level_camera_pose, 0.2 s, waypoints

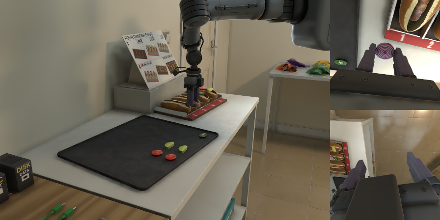R 719 6 1696, 0 100 0, 97 0 -24, 94. L 129 428 1397, 0 100 0, 53 0 85, 41. Base. Camera 529, 0 32 95, 100 0 0
R680501674500600500597500476094 L532607599500600500553500585041 B500500500

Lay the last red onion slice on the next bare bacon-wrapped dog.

L533607613500600500554500584039
